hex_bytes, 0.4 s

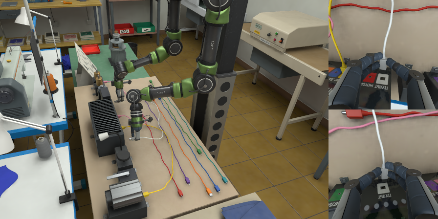R -259 913 1389, 2 99 -16, 41 -15 -90, 7, tips 0 -11 145, 12 11 146, -12 15 147. L -117 899 1009, -8 99 12, 28 14 -95, 7, tips 0 14 144, 12 -9 146, -12 -13 146. Base. Camera 1768, 2 58 82, 100 -4 0

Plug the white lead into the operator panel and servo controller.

7197CE82580080A810FFF80080080080080080080080080071A80782C7EF8267D1FFF800800800800800800800800800800800800
